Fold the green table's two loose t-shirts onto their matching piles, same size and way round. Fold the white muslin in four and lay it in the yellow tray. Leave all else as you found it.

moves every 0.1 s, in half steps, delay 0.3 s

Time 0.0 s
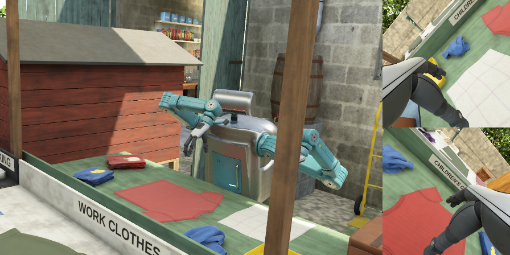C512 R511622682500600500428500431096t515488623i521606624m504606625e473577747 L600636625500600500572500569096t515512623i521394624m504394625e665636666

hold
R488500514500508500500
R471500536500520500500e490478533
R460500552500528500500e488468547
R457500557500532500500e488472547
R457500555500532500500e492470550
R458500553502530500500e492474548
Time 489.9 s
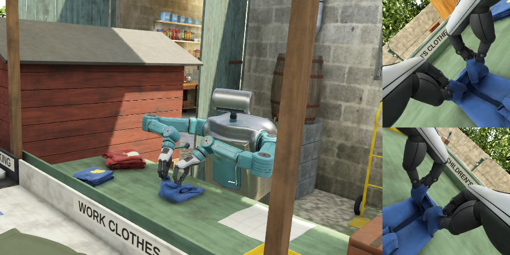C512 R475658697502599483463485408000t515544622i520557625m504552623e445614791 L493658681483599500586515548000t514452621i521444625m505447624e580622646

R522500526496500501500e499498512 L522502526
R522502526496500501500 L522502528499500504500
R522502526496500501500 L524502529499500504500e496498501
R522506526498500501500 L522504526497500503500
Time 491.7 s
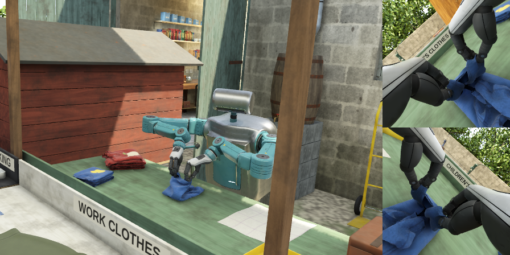C512 R486659710499597475463477410000t515544622i520557625m504552623e445617797 L505659694476597496585523548000t514452621i521444625m505448623e579624647

R492500492 L492500492 B494499500
R490500489 L490500489 B493499500
R488500489 L488500489 B492500500
R489500487 L489500487 B491500500
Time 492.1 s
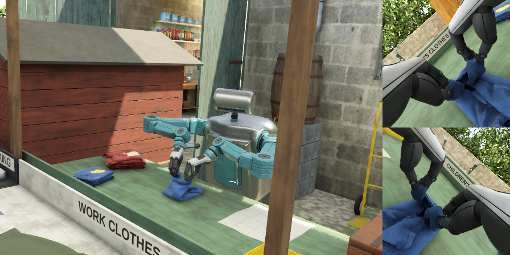C512 R486659710499597475463477410000t515544622i520557625m504552623e446617798 L505659694476597496585523548000t514452621i521444625m505448623e581624648

R489500487 L489500487 B491500500
R487500486 L487500486 B491500500
R485500484e501494496 L485500484 B490499500
R483498484e501492496 L486500482 B489499500
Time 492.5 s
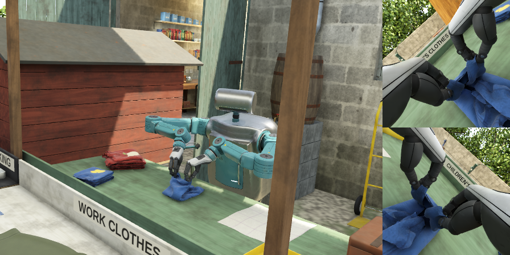C512 R487659710499597476463477410000t515544622i520557625m504552623e449617801 L505659694476597496585523548000t514452621i521444625m505448623e584624651

R483498485e501496496 L485500484 B488500500
R484500482e499500498 L484500482 B488500500
R482500479e501500494 L482500481500500502500 B487499500
R480500481e501500494 L480500481 B487499500
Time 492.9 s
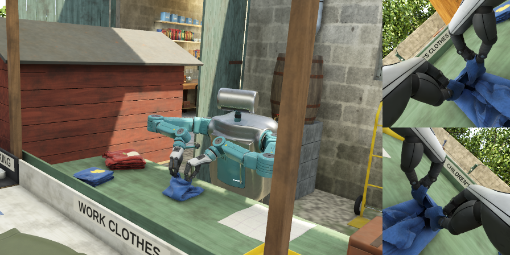C512 R486659710499597475463477410000t515544622i520557625m504552623e452616803 L505659694476597496585523548000t514452621i521444625m505448623e588624654

R482500481e499500496 L480500481 B486500500
R481500479e499500494 L481500479 B486500500
R481500477e499500494 L481500477 B485499500
R479498478498500501500e502498490 L479498478 B485499500
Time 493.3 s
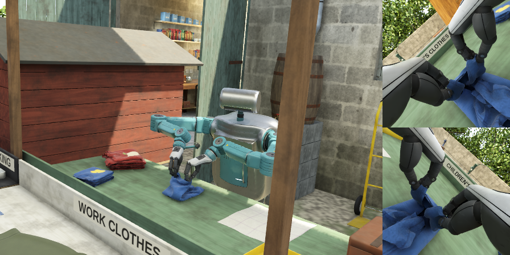C512 R486659710499597475463477410000t515544622i520557625m504552623e456616806 L505659694475597496584523548000t514452621i521444625m505448623e592624658

R479500478 L479500478 B485499500
R477500476 L479500476 B484500500
R477500476 L479502476 B484500500
R479498476 L479500476e496492501 B484499500
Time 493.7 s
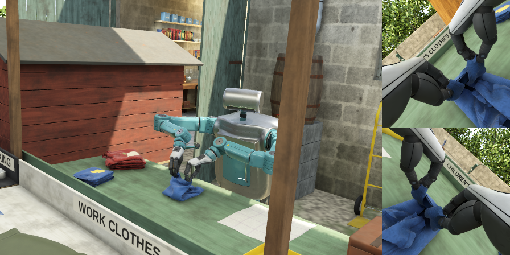C512 R487659710499597475463476410000t515544622i520557625m504552623e461616809 L505659694476597496584523548000t514452621i521444625m505448623e596624663

R477500476 L477500476 B484499500
R475502475 L475500475 B483499500
R477500476 L478498474 B483499500
R477498476 L477498476 B483500500
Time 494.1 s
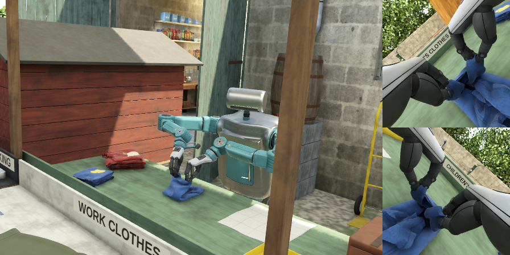C512 R487659710499597475463476410000t515544622i520557625m504552623e466616811 L505659694476597496584523548000t514452621i521444625m505448623e600623668

R475500475 L477500476 B483500500
R478500474 L478502474 B483499500
R477500476 L477500476 B483499500
R477500476 L475500475 B483499500
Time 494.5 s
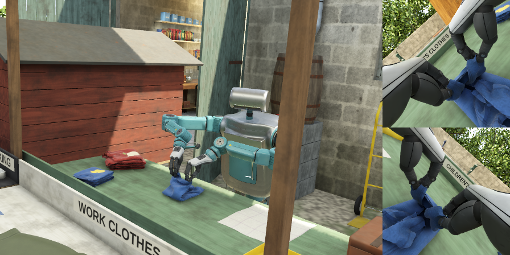C512 R487659710499597475463476410000t515544622i520557625m504552623e472616814 L505659694476597496584523548000t514452621i521444625m505448623e604623674

R475500475e507492481 L478500474 B484499500
R477500476 L477500476 B484500501
R477500476 L477500476 B483500500
R479502476 L480500474 B483499500
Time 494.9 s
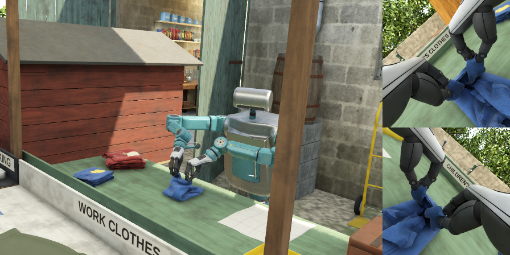C512 R487659710499597475463476410000t515544622i520557625m504552623e479617816 L505659694476597496584523548000t514452621i521444625m505448623e606623681

R477498476 L479498476 B484499500
R477500476 L477500478 B485499500
R479500476 L477500476 B485500500
R479500478 L479500478e484492506 B485500500
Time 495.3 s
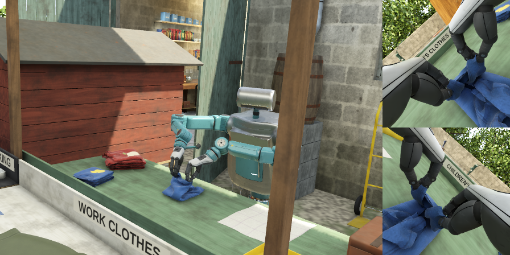C512 R487659710499597475463476410000t515544622i520557625m504552623e485616817 L506659694476597496584523548000t514452621i521444625m505448623e609623688

R481500479 L481498479 B485499500
R480500481 L481500479 B486499500
R480500481 L480500481 B486499500
R481500479 L482502479 B487500500
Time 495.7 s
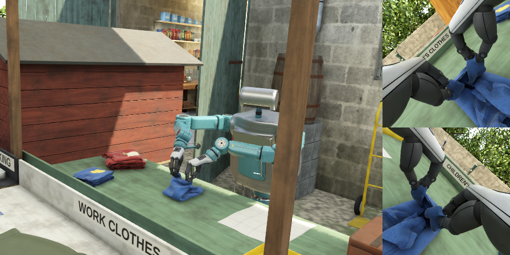C512 R487659710499597475463476410000t515544622i520557625m504552623e492616817 L505659694475597496584523548000t514452621i521444625m505448623e610622694

R482500481 L484500482 B487500500
R484500482 L484500482 B488500500
R483500484 L483500484 B488499500
R483498484 L485500484 B489499500
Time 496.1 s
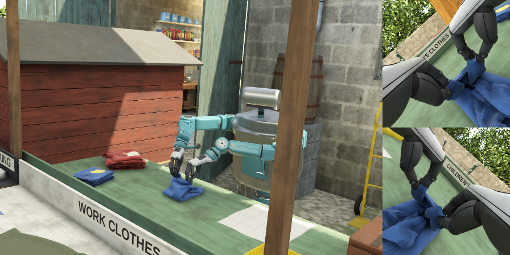C512 R487659710499597475463476410000t515544622i520557625m504552623e498617817 L505659694475597496584523548000t514452621i521444625m505448623e611622700

R485498484 L487500485 B490500500
R487500485 L487500485 B491500500
R487502486 L487500486 B491499500
R488500489 L486500488 B491499500
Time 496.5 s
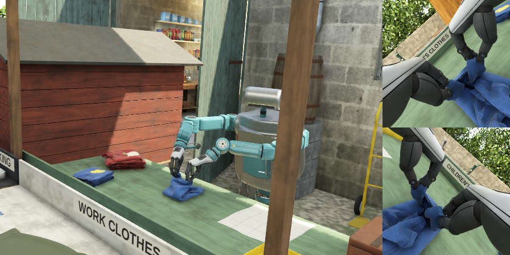C512 R487659711499597475463476410000t515544622i520557625m504552623e504618817 L506659694475597496584523548000t514452621i521444625m505448623e611622706

R490500489 L488500491 B492500500
R491500487 L492500490 B493500500
R490500489 L492500490 B494500500
R491500494 L492500492 B495500500
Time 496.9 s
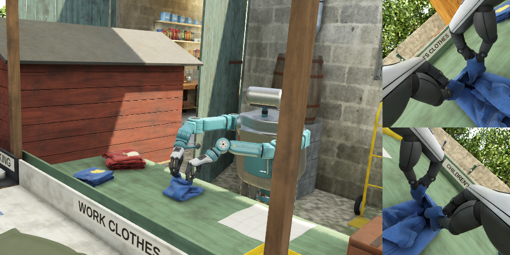C512 R487659711499597475463476410000t515544622i520557625m504552623e510619816 L505659695475597496584523548000t514452621i521444625m505448623e611622711

R493500494 L494500492 B496500500
R496500493 L496500493 B496500500
R497500495 L495500495 B497500500
R497500497 B498500500
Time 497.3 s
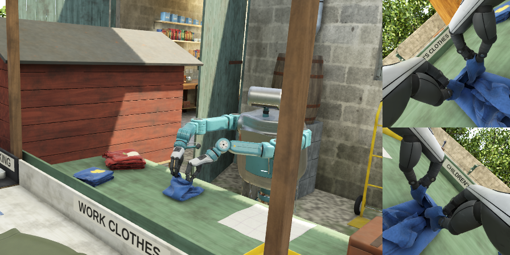C512 R487659711499597475463476410000t515544622i520557625m504552623e514619815 L506659695475597496584524548000t514452621i521444625m505448623e611622715

R497500497 B498500500
hold
L500500500
hold
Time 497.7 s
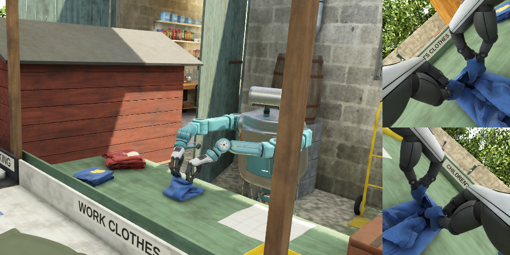C512 R488659710499597475463476410000t515544622i520557625m504552623e517620814 L506659694475597496584524548000t514452621i521444625m505448623e611622717

hold
hold
R505504512495500503500 L508504510497500503500
R513508524491502504500 L516508520494498509500
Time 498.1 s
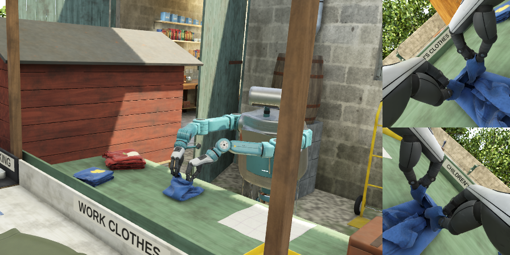C512 R488659710499597475463476410000t515544622i520557625m504552623e517620814 L506659694475597496584524548000t514452621i521444625m505448623e611622717

R515510531489502503500 L521510524493498511500
R518510529489500503500 L523510524495500511500
R518514527489500503500 L523512524495500511500
R520514528489502503500 L521512524493500511500
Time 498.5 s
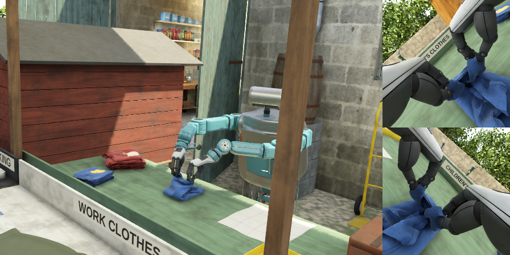C512 R489660713497596471463472411000t515544622i520557625m504552623e513620819 L507660696472596493583527548000t514452621i521444625m505448623e614623715

R521514530489502501500 L523514524494500509500
R521514530491500502500 L524514527496498509500
R522516528491500504500 L524516527496498509500
R522516528491500504500 L525518525496500509500
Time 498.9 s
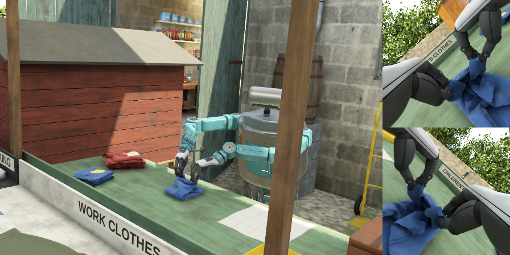C512 R493662718493593463463463414000t515544622i520557625m504552623e507623829 L512662701464593489580536547000t514452621i521444625m505448623e622628710

R520518528491500504500 L525516525496500509500e526520494
R519518523489500503500 L521516522494498509500
R518518521491500502500e498528526 L518518521494498507500
R516518520493500502500e499524522 L517518516496500507500
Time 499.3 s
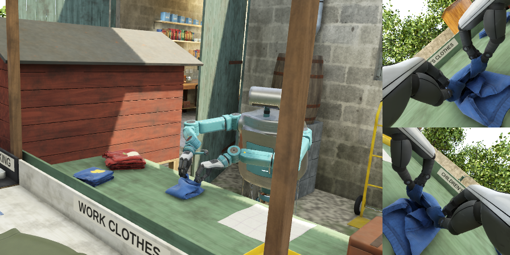C512 R497666724491590457464456417000t515544622i520557625m504552623e504629838 L517666707458590486577544546000t514452621i521444625m505448623e628634708

R514516518493502502500e501524521 L515516514496500507500
R513514515493502502500 L515516514497500505500
R509516515493500502500 L513518514497500505500
R507516512493500502500 L510516511497500505500
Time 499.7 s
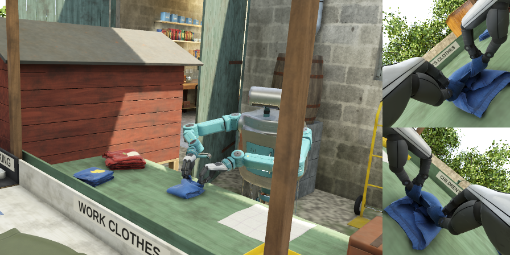C512 R501669729489586451465450421000t515544622i520557625m504552623e504636844 L521669711452586482574550545000t514452621i521444625m505448623e633639708

R507510506 L504508507
L501502502500500502500
R500500500
hold
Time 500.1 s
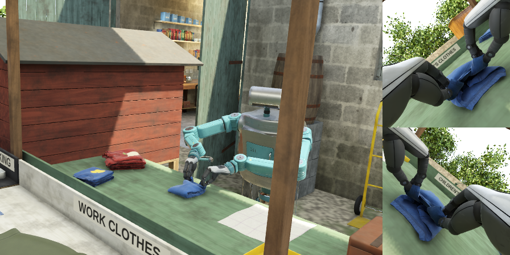C512 R503672732486583446466445424000t515544622i520557625m504552623e505641848 L524672714449583480571555544000t514452621i521444625m505448623e635643708

hold
hold
hold
hold
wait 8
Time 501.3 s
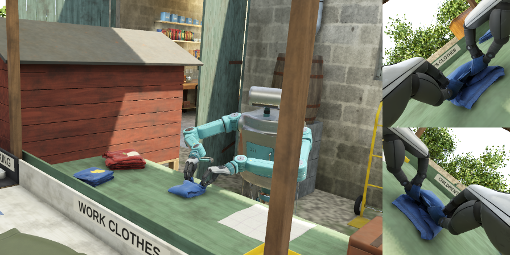C512 R504673732486583446466445424000t515544622i520557625m504552623e505642848 L524673714448583480571555544000t514452621i521444625m505448623e636644709

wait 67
R504506501 L502506500
R505512503500502500500 L501512502500502500500
R505514503500504500500 L501516502
R505512503 L503514503500504500500
R505508503498504500500 L503510503
R507506506500504500500 L503506503500502500500
R507504506504500499500t502514494i500486495m500498499 L503502503503502495500t503490496i499513495m500503499
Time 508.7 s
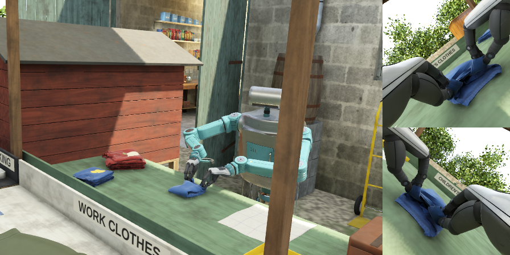C512 R504675733486583446464445424000t515544622i520557625m504552623e505644849 L524675715448583480571555543000t514452621i521444625m505448623e636645709

R503502505509500496500t501501500i501495499m500503501 L503500503504502491500t502503501i500504498m500498501
R501500504512500495500t500493502i501501500m500506502 L503498503505502489500t501512503i500499500m500494502
R503500503512498495500t500491502i500503500m500507502 L503500503505502489500t501513504i500498500
R503498505512498495500t500489502i500505500m500507501 L504500501507500489500t501516504i500496500m500493501
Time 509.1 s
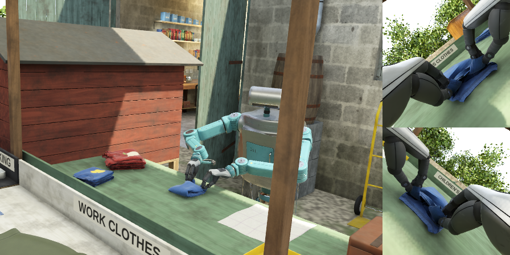C512 R506676734485584447463446425000t515543622i520557625m504552623e506645849 L525676715449584482573554542000t514452621i521444625m505447623e637645709

R501498504512500495500t500494501i500503501m500503501 L504498501507500489500t501507501m500497500e493476494
R501500504511500497500t500496500i500504500m500504500 L503498503505502489500t500505500i500496500m500496500
R503500505511498497500i500502500m500502500 L503498503505502489500t500500499i500498500m500499500
R503500505512498495500t500497500i500504500m500504500 L503500503507500489500t500503500i500496500m500496500
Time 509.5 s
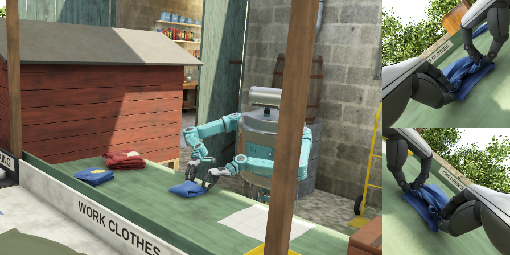C512 R506676735489588454462454420009t515535624i521559625m504559625e505641848 L526676716455588486577546543008t515465625i521442625m505441625e636642708

R501498502512498495500i500502500m500502500 L503498503507500489500t500502500i500498500m500498500
R501498502512498495500t500496500i500504500m500504500 L503498503505502489500t500504500i500496500m500496500
R501498502512500495500 L503498503505502489500t500503500i500497500
R501494502512500495500 L501496502507500489500
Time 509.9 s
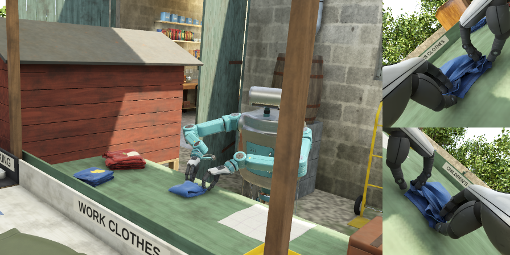C512 R507676736492592462461462416017t515531624i521563625m504563625e504637846 L527676717463592490581538544016t515469624i521438625m504438625e635637707

R502490500511500497500 L501490502507500489500
R502482500511500497500e498468485 L501482502505500489500
R504478501512498495500 L500476502505502489500
R502476499512498495500 L500476502505502489500
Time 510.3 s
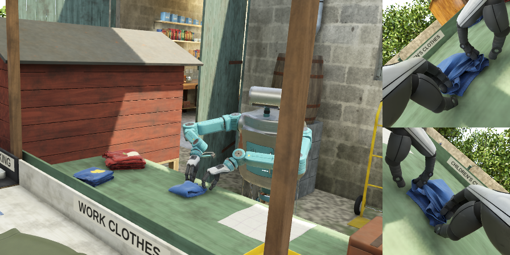C512 R508676737496595470460471413024t515527624i521567625m504567625e503633844 L528676717470595494584529545024t515472624i521434625m504434625e633634707

R500480498512500495500 L498478501507500489500
R498482493512500495500 L494482499507500489500
R495482488512498495500 L489484495507502489500
R490484483512498493500 L482486489509502490500
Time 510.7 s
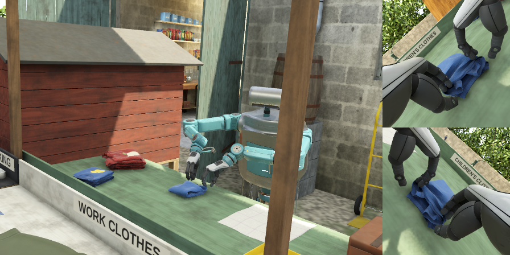C512 R508672737500598478460480411025t515527624i521567625m504567625e503626841 L529672718478598498587520545024t515473624i521434625m504434625e630629706

R488486481510498494500 L480486489509502490500e473478510
R491492487505500495500 L487492493
L495496497
hold
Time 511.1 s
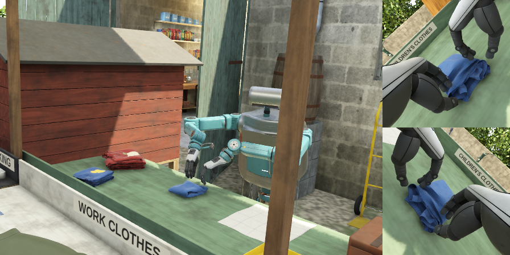C512 R507668735505599487460490409025t515527624i521567625m504567625e504622836 L527668717486599504589510545024t515473624i521434625m504434625e626626708

hold
hold
hold
hold
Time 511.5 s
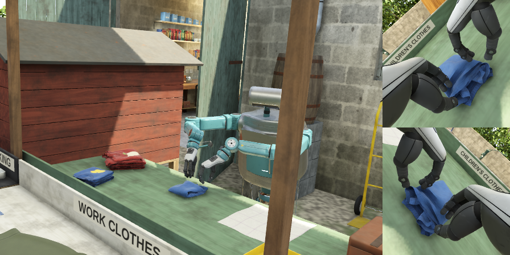C512 R506667734507599489460493409025t515527624i521567625m504567625e505621834 L525667716489599506589507545024t515473624i521434625m504434625e624624709

L500502498
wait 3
R497508495504500501500t500499500i500501500m500501500 L493506496501500496500t500501500i500499500m500499500
R494514490506502499500t500498500 L487512495502502492500t500502500i500498500m500498500
R495516488509502498500i500501500m500501500 L485516494502504492500
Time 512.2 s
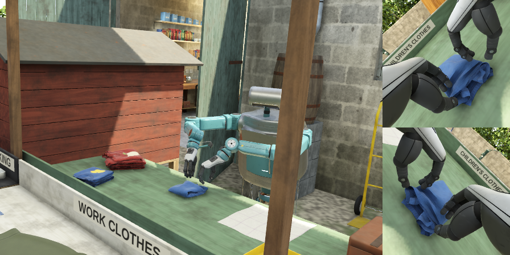C512 R506667734507599489460493409025t515527624i521567625m504567625e505621834 L525667716489599506589507545024t515473624i521433625m504434625e624624709

R496516493509502498500t500498500i500501500m500501500 L487516495502504492500t500502500m500498500
R497514495509502498500i500501500m500501500 L491516496502504492500
R497516497509502498500i500502500m500502500 L494516499502504492500t500502500i500499500
R502516499t500499500 L500516502501502494500
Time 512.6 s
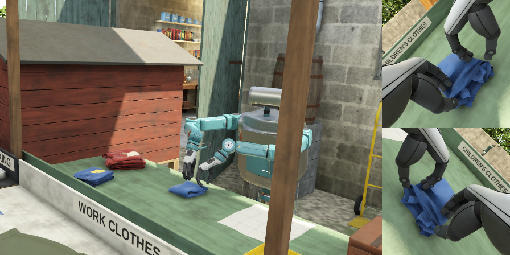C512 R505670732508600494459498409027t515526624i521568625m504568625e506622831 L523670715494600507590502544027t515474624i521432625m504432626e621624710

R503516503502502500500t500498500 L503516503i500498500m500499500
R505516505502502500500m500501500 L507516506499500498500
R506518508504500501500i500501500m500501500 L507516506t500501500m500498500
R508514508 L507514506499500498500
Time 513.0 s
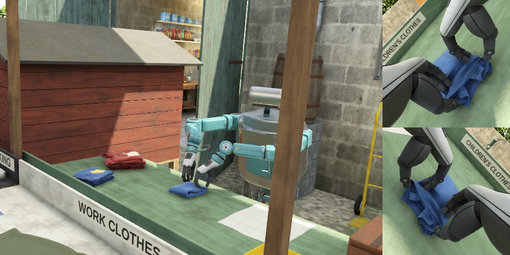C512 R505673732509600499458503409030t515525624i521570626m504570625e508623828 L522673715499600509591497542030t515476624i521431625m504431626e618625712

R506510508502500500500t500499500i500502500m500501500 L507510506t500502500i500499500
R503506505m500501500 L505506505500500498500
R503504503t500498500i500502500m500502500 L505504503t501502500i500498500m500498500
R505502505m500502500 L505502503
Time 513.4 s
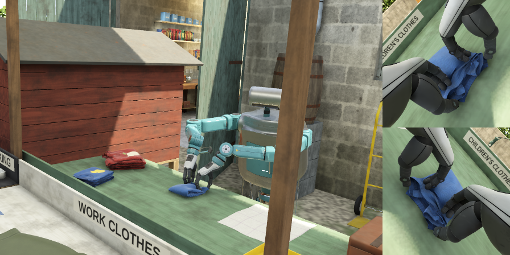C512 R507676734508600501458504410032t515523624i521571626m504571625e508624828 L523676716501600508591496542032t515477624i521429625m504429626e618626712

R504500507t500497500i500502500m500503500 L505502503t500503500i499497500m500497499
R506500508i499502500m500503500e496492507 L509502506t500502500
R508500508t501497500i499503499m500503499 L510502509500500500500t500503500i499497500m499497500
R512500511m500503499 L512502511i500498500
